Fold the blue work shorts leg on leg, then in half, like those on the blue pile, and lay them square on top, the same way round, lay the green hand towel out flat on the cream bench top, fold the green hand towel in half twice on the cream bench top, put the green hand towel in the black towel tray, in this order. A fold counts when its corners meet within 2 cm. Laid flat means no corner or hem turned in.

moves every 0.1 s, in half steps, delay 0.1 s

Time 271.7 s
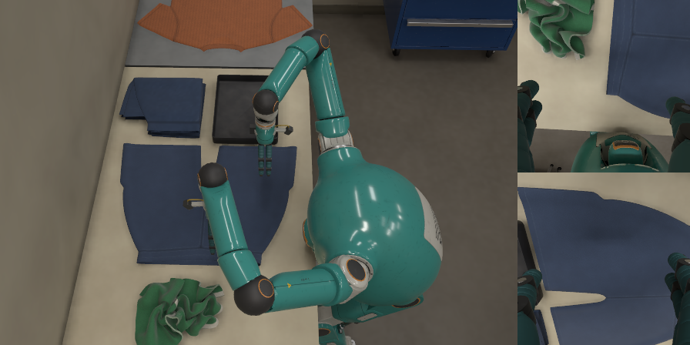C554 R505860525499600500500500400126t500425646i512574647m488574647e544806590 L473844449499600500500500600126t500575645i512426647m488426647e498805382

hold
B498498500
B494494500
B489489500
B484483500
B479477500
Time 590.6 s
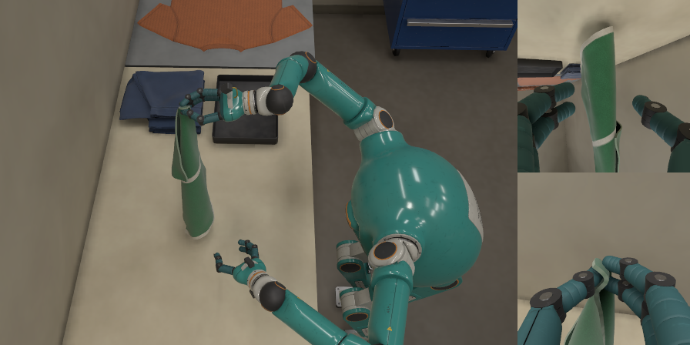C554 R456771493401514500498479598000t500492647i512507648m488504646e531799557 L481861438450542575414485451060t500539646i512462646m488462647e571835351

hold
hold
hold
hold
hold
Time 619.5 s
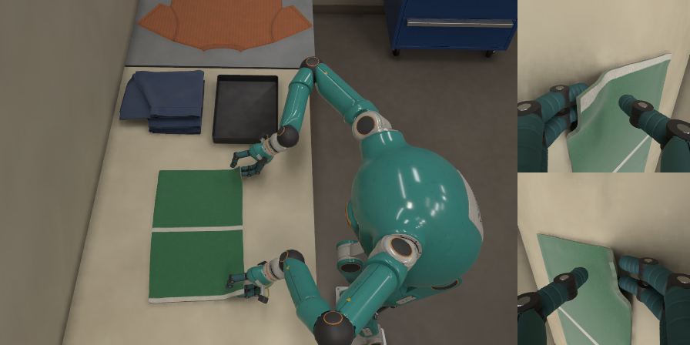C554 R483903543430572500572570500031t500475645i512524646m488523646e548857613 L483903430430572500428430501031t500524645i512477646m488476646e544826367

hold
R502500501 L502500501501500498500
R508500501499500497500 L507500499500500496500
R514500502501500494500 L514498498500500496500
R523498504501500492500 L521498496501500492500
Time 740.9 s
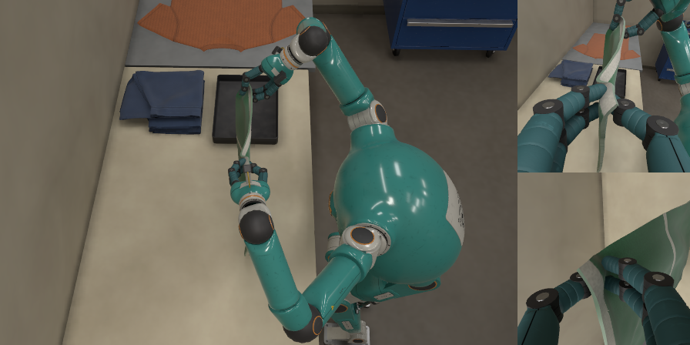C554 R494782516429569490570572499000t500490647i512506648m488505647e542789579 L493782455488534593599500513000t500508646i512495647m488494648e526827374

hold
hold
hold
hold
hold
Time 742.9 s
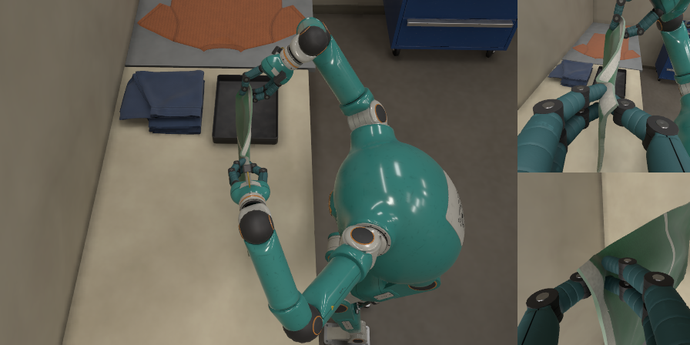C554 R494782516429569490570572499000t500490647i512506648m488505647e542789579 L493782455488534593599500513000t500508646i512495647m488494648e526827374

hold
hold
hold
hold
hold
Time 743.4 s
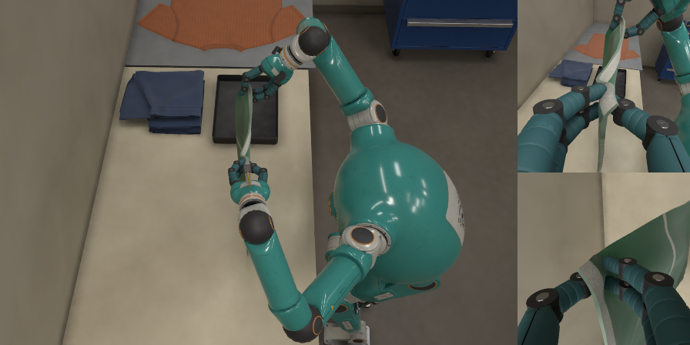C554 R494782516429569490570572499000t500490647i512506648m488505647e542789579 L493782455488534593599500513000t500508646i512495647m488494648e526827374

hold
hold
hold
hold
hold
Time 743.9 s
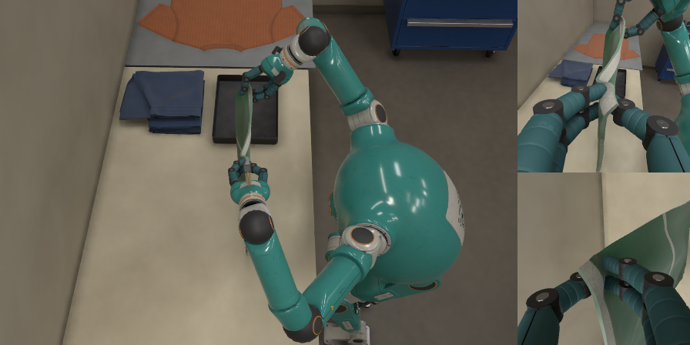C554 R494782516429569490570572499000t500490647i512506648m488505647e542789579 L493782455488534593599500513000t500508646i512495647m488494648e526827374

hold
hold
hold
hold
hold
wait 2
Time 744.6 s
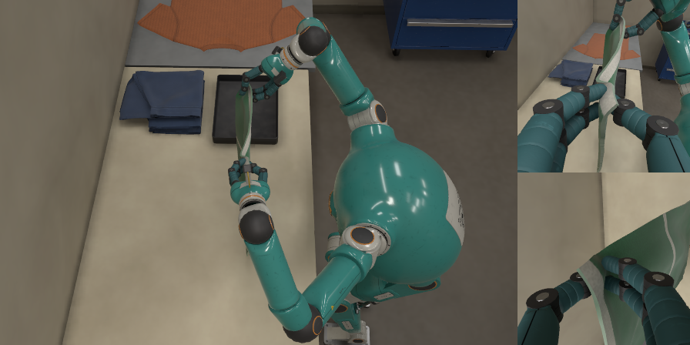C554 R494782516429569490570572499000t500490647i512506648m488505647e542789579 L493782455488534593599500513000t500508646i512495647m488494648e526827374

hold
R502506501 L503506499498498499500
R505514502503502499500 L505514498
R505522502504504500500 L506522496497498501500
R504530502504504500500e504504511 L502530495497498501500
R494536504503504499500 L495534496498498499500
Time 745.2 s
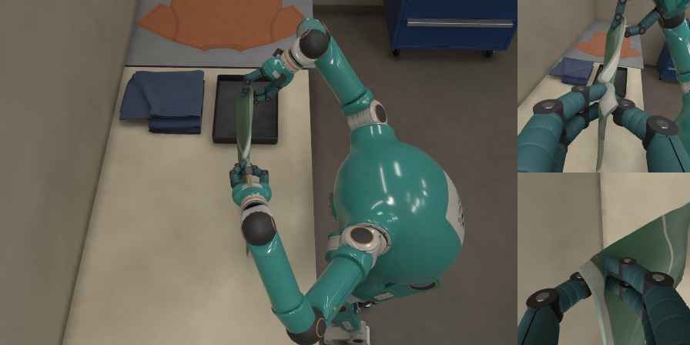C554 R494785517429570493570572499000t500490647i512506648m488505647e542790580 L494785455486535593599500514000t500508646i512495647m488494648e529828372

R486536502502502496500 L486538498
R473534501 L474534499498500499500
R464530501502500496500 L465532500496500500500
R464530501500500496500 L463530499
R466532502 L465530500e501504498
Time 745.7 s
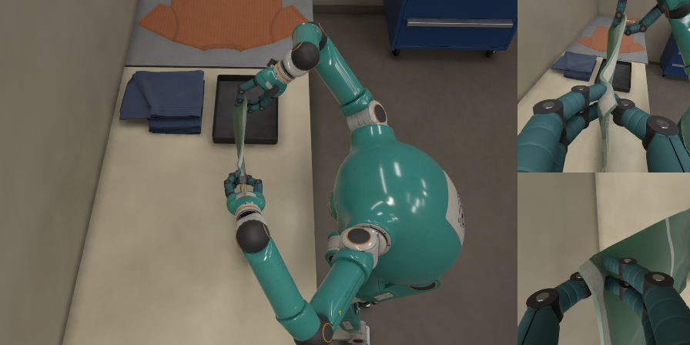C554 R489794517430571495571570500000t500490647i512506648m488506647e539793582 L489795454486537592599500515000t500508646i512495647m488494648e532831369

R467530500501500498500 L468532499498500499500
R467530500 L468530499
R467532500 L466532498
R466534502 L466532498
R466532502501500498500 L467532500498500499500
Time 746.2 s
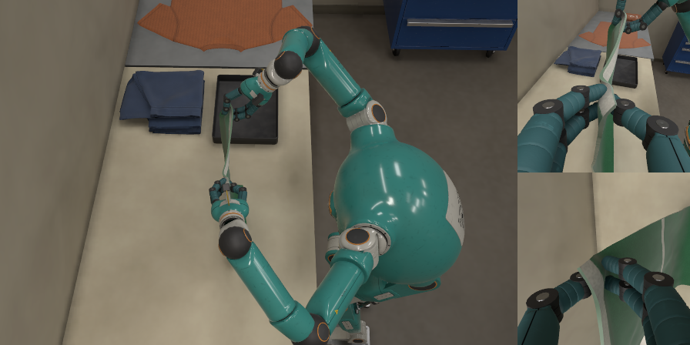C554 R481802517432573495573568500000t500490647i512506648m488506647e535798583 L480802454486538591599500515000t500508646i512495647m488494648e531833369

R467530500 L467532500
R467532500 L468532499
R467532500498500499500 L468532499497498501500
R469532501 L467530500
R468530503 L467530500498500499500
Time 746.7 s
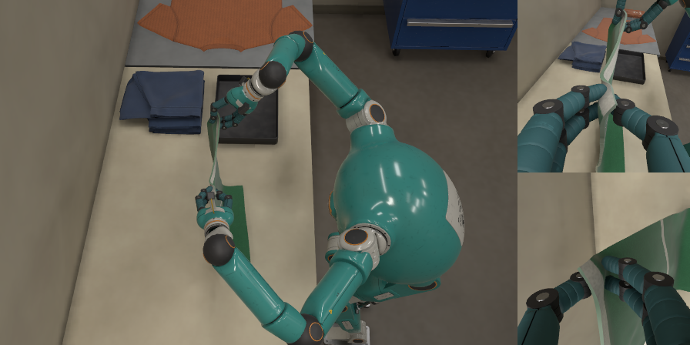C554 R470812517433574495574567500000t500490647i512506648m488506647e530803583 L470812454486540591599500516000t500508646i512495647m488494648e527836370

R466532502501500498500 L468532499
R467532500 L468534499
R467532500 L468532499497500501500
R469532501499500502500 L468532499
R469532501 L468532499
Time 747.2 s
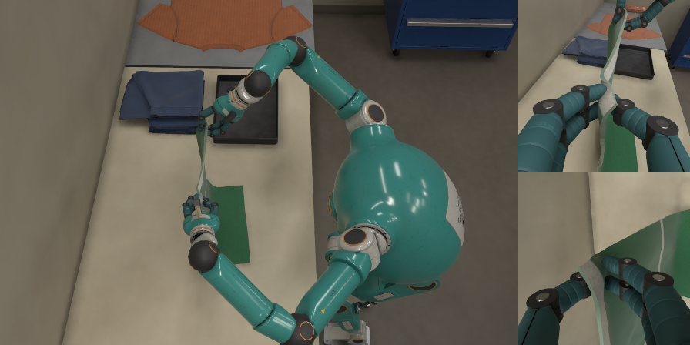C554 R461821517433575496575567500000t500490647i512506648m488506647e526808583 L460821454486541590599500515000t500508646i512495647m488494648e523840372

R469532501499500502500 L468532499
R469534501501500503500e493512501 L468534499497500501500
R469532501500500504500 L468534499
R469532501 L470532499e487508509
R469534501499500502500 L470532499
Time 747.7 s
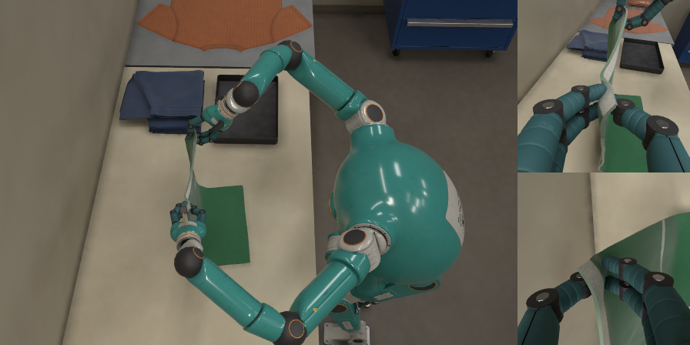C554 R452830517432573495573568500000t500490647i512506648m488506647e523812583 L451830454486542590599501515000t500508646i512495647m488494648e518844375

R469532501498500504500 L470532499498500499500
R467532500 L468534499
R469534501501500503500 L467534500497500501500
R469534501501500503500 L470534499
R469532501 L470532499
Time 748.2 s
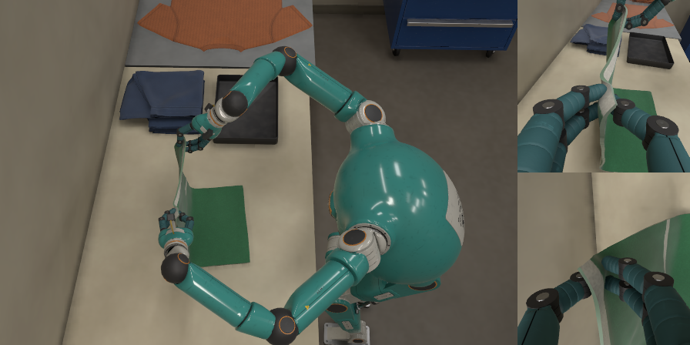C554 R443840517430572495572570500000t500490647i512506648m488506647e520818582 L442840454486543589599501515000t500508646i512495647m488494648e513848379

R471534500498500504500 L470532499
R473530501 L472530498497500501500
R478526501 L478526499
R482518501 L483518499
R488512501 L489512500
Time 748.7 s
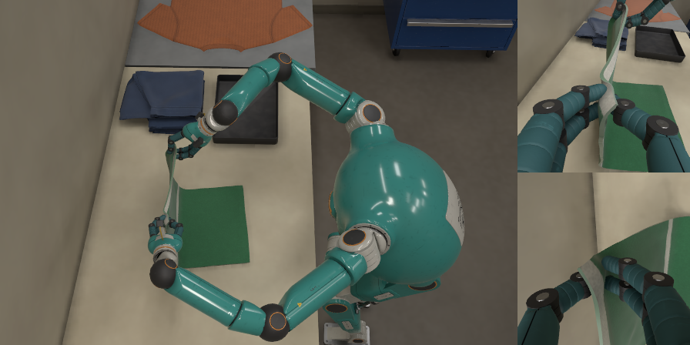C554 R435848517429570495570571499000t500490647i512506648m488506647e517823581 L435848454486544589599502515000t500508646i512495647m488494648e509851383

R495506502499500502500 L494506499
hold
R500500500
hold
hold
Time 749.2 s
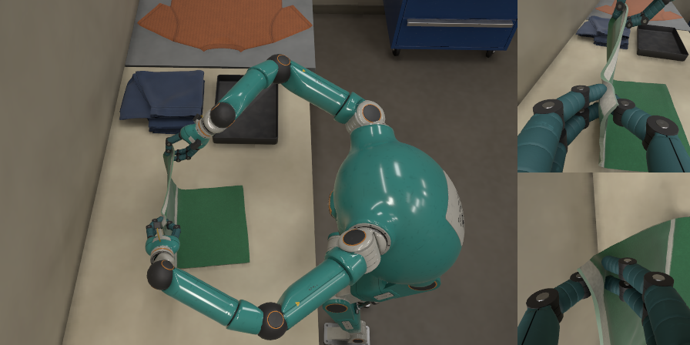C554 R434850517429570495570572499000t500490647i512506648m488506647e516824581 L433850455486544589599502515000t500508646i512495647m488494648e508852384

hold
hold
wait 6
R504500502502500501500 L506500501498502504500
R510502502 L515502500497504507500
R515506500 L523504502495508511500
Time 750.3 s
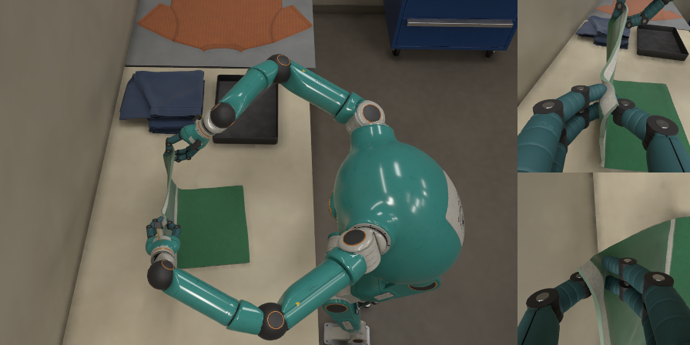C554 R434850517428570495570572499000t500490647i512506648m488506647e516824581 L433850454486544589599502515000t500508646i512495647m488494648e508852384

R519510502502500501500 L528506502495510515500
R525514503 L534510502494512517500e524498476
R530516502504498502500 L540512503494512519500e525494474
R530516502 L542514504493514521500e527498475
R528518502502500501500 L540516503492514523500e523498478
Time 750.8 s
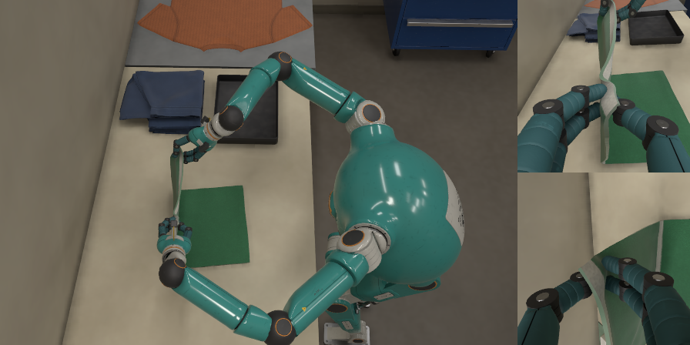C554 R440853518427569496569573502000t500490647i512506648m488505647e518824585 L442852456487547587598518505000t500508646i512495647m488494648e514852378

R528520502502500501500 L538516504493514521500e525496478
R530520502504498502500 L538516504493514521500e524500480
R530520502 L538518504493514521500e524496480
R530524502e502506505 L539522502493514521500e527496479
R529524504500498500500e507504514 L539522502495516522500
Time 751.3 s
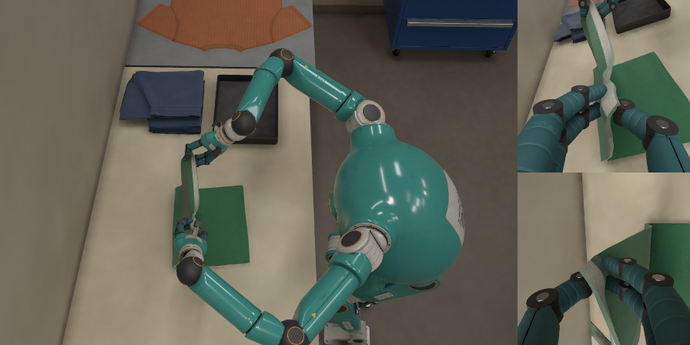C554 R448858518427568497568574504000t500490647i512506648m488505647e520825589 L453857457488551585592538490000t500508646i512495647m488494648e521851372

R529524504e508504517 L536522503495516522500
R529528504e506508516 L536528503495514522500
R527528503500498500500e505508513 L534526502495514522500
R530530502 L534528502495514522500
R529532504 L533530504495514522500
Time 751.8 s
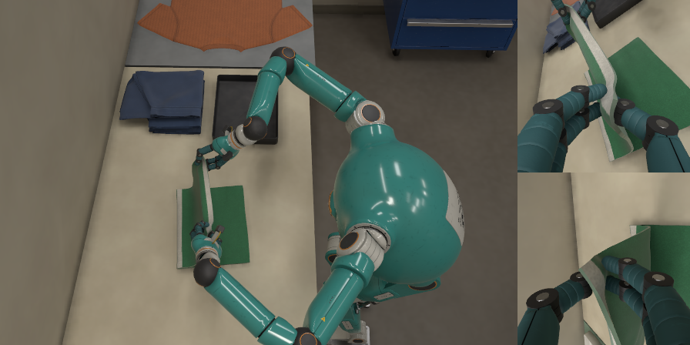C554 R456865519426567495567574505000t500490647i512506648m488505647e521827593 L463864458489553584580555476000t500508646i512495647m488494648e529850367

R526532505499498502500 L531532503493514521500
R527532503 L532532501493514521500
R527532503 L531532503495516522500
R525532503 L530532502495516522500
R524534504500498500500 L528534502495514520500
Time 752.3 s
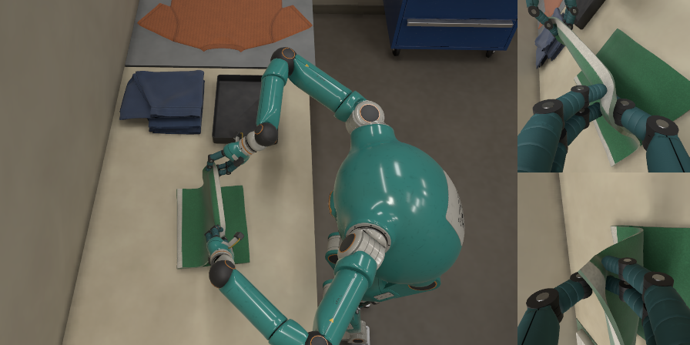C554 R463874520426567494566575505000t500490647i512506648m488505647e522831596 L472873459489556582562569462000t500508646i512495647m488495648e535848363

R524534504 L528536502494514519500
R524536504e501510507 L527536503493516521500
R523538504 L527538503493516521500e512488497
R523538504500498500500 L525540503493516521500e510488498
R521538503 L523540502495516522500
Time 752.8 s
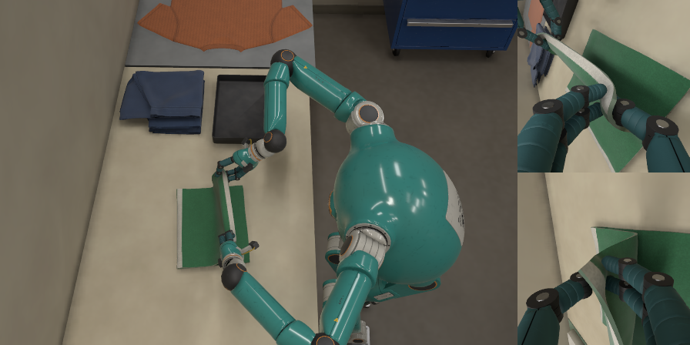C554 R470884521426567494566575506000t500490647i512506648m488505647e522835598 L479884460489559580541576450000t500508646i512495647m488495648e540845362

R520538505 L523540502494516519500
R521538503501500498500 L521538503494516519500
R516534503 L517536501494514517500
R513530501499500497500 L515532500493512515500
R509522500 L511522500495508511500
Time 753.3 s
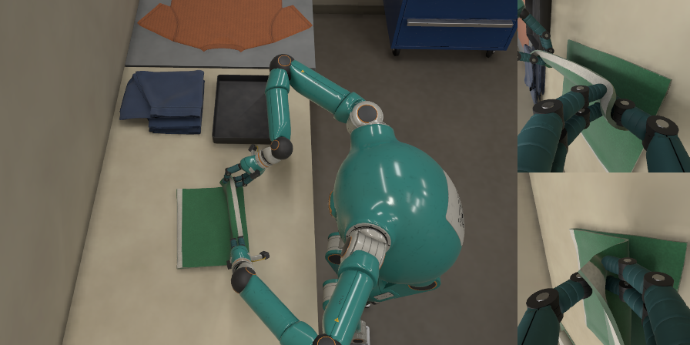C554 R475895522426567493567574507000t500490647i512506648m488505647e521841599 L485894461489561578518579441000t500508646i512495647m488495648e541846361

R506514501501500498500 L506514501497506507500
R504508502 L503508499
hold
hold
hold
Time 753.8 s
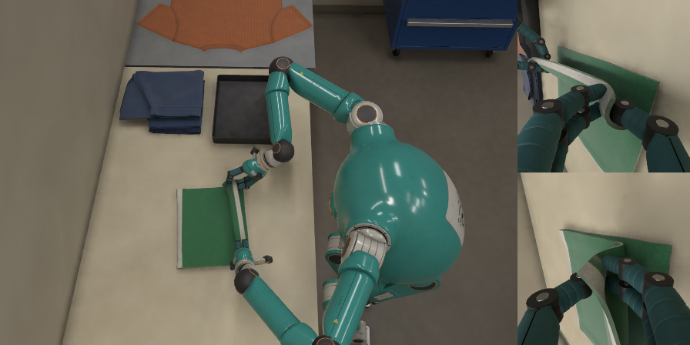C554 R477898522427568493568573507000t500490647i512506648m488505647e521843599 L487898461489563577510578438000t500508646i512495647m488495648e541847361

R496492500 L496490500501498498500
R491482500 L491478500502494495500
R485472500 L485466500505490489500
R480466500e506474505 L480456500505488485500
R476460500499500502500e508470506 L476448500506486483500
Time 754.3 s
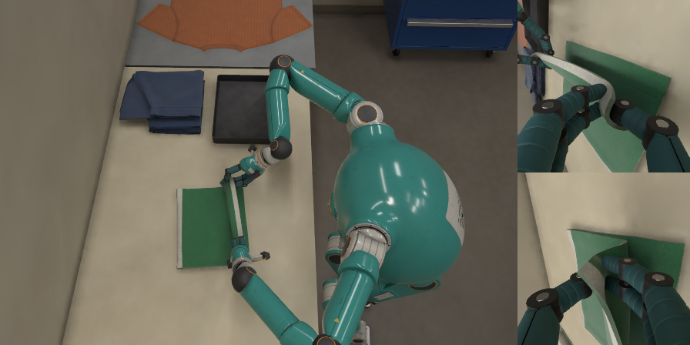C554 R474894522427568493568573507000t500490647i512506648m488505647e521841599 L484893461489562578518578441000t500508646i512495647m488495648e541846361

R473456501e508474506 L471446500506484481500
R471458500e505480502 L470450499507484479500
R470462499e503480497 L471456500509484480500
R471466500e504480500 L470460499509482480500
R471466500 L470462499507482479500
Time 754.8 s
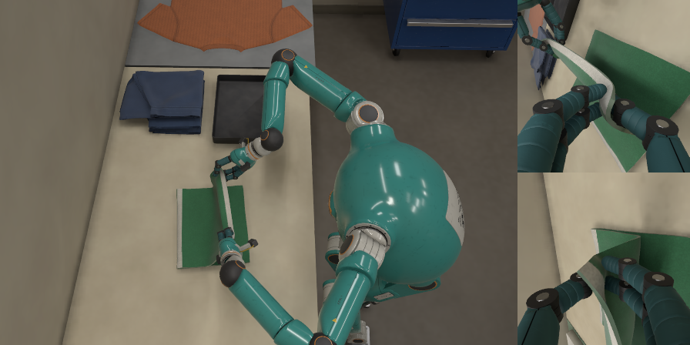C554 R467883522427568493567574507000t500490647i512506648m488505647e523835599 L476879461488558581541577451000t500508646i512495647m488495648e538847362

R472466498499500502500 L470464498506482481500
R472468498 L470466498506482481500
R472468498 L470466498507482479500
R470470498 L471468496507482479500
R470472498 L469470495506482481500
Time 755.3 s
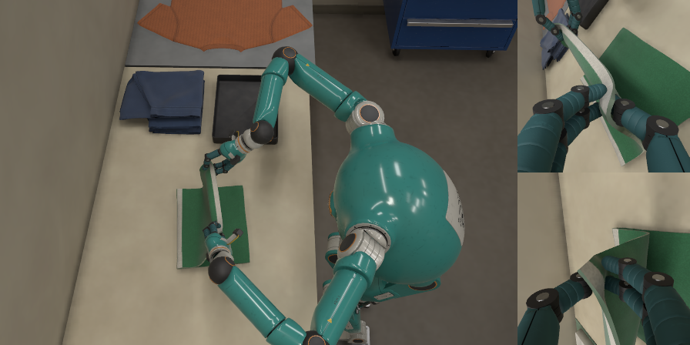C554 R459873521426567492567574506000t500490647i512506648m488505647e523831598 L468869460486555582563569465000t500508646i512495647m488495648e533849364

R470474498 L469472497506482481500
R469476497 L467476496509482480500
R467478496 L467480496507482479500
R467482496e495490487 L467482496506482481500
R466484498 L465484495506482481500
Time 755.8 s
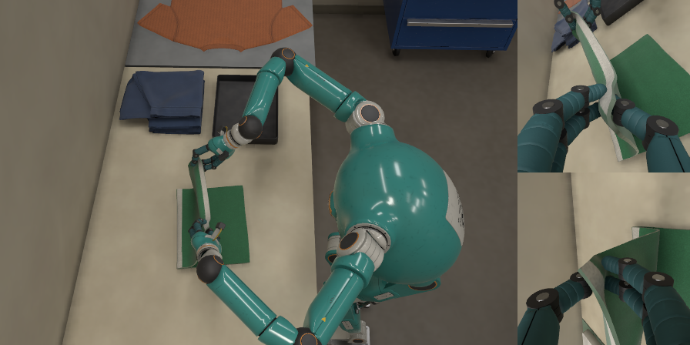C554 R450867520426567492567574506000t500490647i512506648m488505647e521829595 L459862459482552584580557482000t500508646i512495647m488495648e528850367

R464488497 L460490495507482479500
R460492495 L459492494507484479500e478502514
R458494496501500503500 L456494495507486479500
R455494497 L453494496508486477500
R451496497499500502500 L450496495506484476500
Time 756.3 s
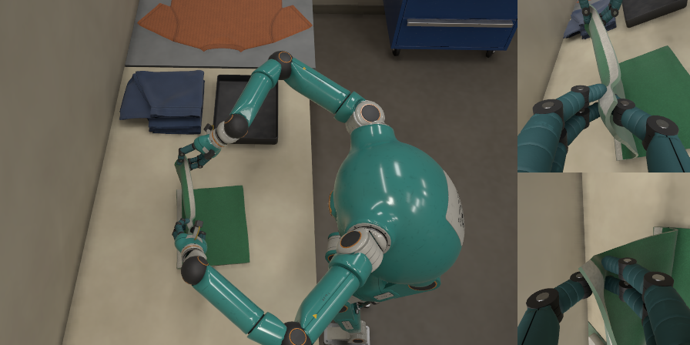C554 R440864519426567493566575507000t500490647i512506648m488505647e519829590 L448859458480549585592540499000t500508646i512495647m488495648e522852371

R450496495 L446496493505486478500
R447498496500500504500 L443498494506486476500
R447498496 L444498497508486477500
R451498496 L449498497506488481500
R458496496499500502500 L456498495505488485500
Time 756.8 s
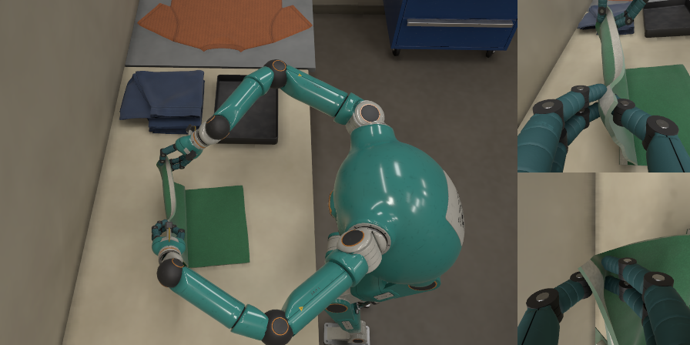C554 R425863518425565493565576507000t500490647i512506648m488505647e514831583 L433858457480548586597518513000t500508646i512495647m488495648e511855380

R467498496 L465500495503490488500
R477500496 L477500498501494492500
R489500500 L487500499
R497500501499500502500 L496500498501498498500
hold
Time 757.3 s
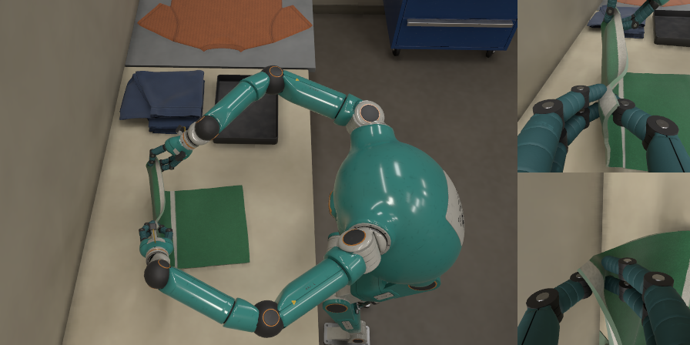C554 R419863517424565492565576506000t500490647i512506648m488505647e512833578 L426858456479547586598510519000t500508646i512495647m488495648e506855387

hold
L500500500
hold
hold
hold
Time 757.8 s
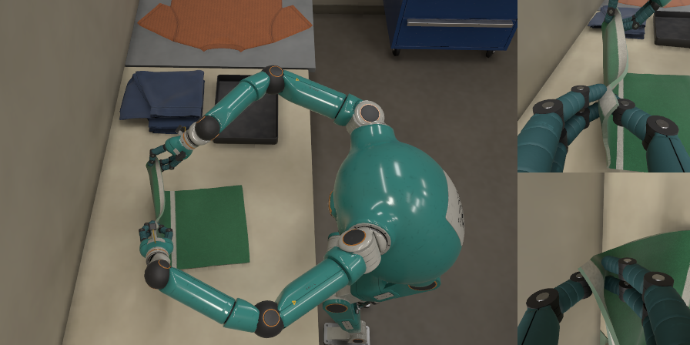C554 R419863517424564492564576506000t500490647i512506648m488505647e512833578 L426858456479547586598509519000t500508646i512495647m488495648e506855386

hold
R508498501 L509498500498502504500
R517496501e507488510 L519498502497506507500
R528494502501500498500 L528496502495508511500e518494480
R535494505 L536496503495510515500e523492473
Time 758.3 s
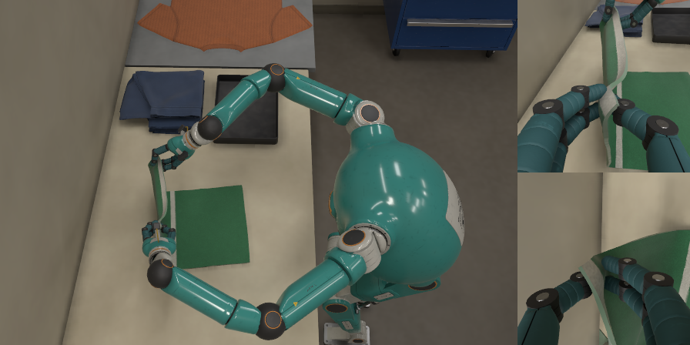C554 R420863517424564492564576506000t500490647i512506648m488505647e513832579 L428858456479548585598512517000t500508646i512495647m488495648e507855385

R544496505501500498500 L547496504494512519500
R548498506 L551498503493514521500
R550498505501500498500 L551496503492514523500
R549498504500500496500 L551498503492514523500
R546500505 L549500503493516521500
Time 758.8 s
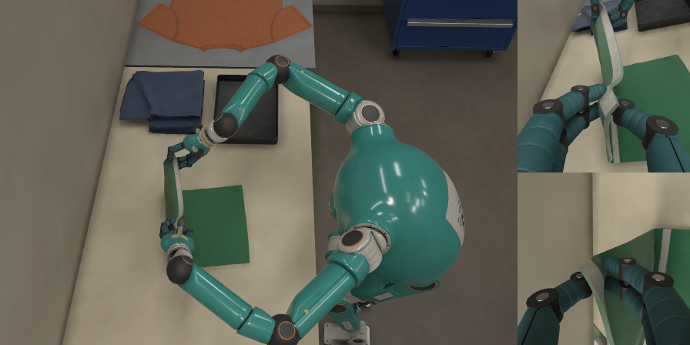C554 R434862519425566493565575507000t500490647i512506648m488505647e517829586 L441857458479550584594533504000t500508646i512495647m488495648e515853377

R544502505 L547502504493518521500
R544508505 L544508505493518521500
R541514506e513494519 L545512503494518519500
R541518506 L543516502494520519500
R542520504 L541520501492520518500e523490484
